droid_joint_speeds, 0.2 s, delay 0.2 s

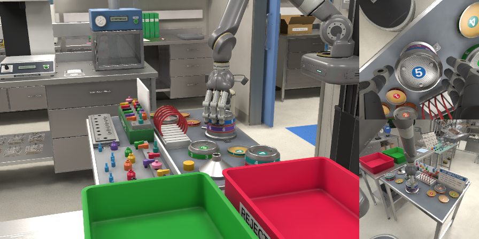R joints 28 44 43 115 -59 47 -22, 546 59 88, 0 0 -100, 58 81 1, 119, tips 0 -72 176, 30 70 178, 0 70 178, -30 69 178. Torso joints 884. Base. Camera 962 1497 539, -17 -94 -30, -98 18 -1

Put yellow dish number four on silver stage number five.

[-0.06, -0.16, 0.17, 0.01, 0.11, 0.18, 0.07, 0.22, 0.000, 0.000, 0.000, 0.000, 0.000, 0.000, 0.000, 0.000, 0.000, 0.000, 0.000, 0.000, 0.000, 0.000, 0.000, 0.00]
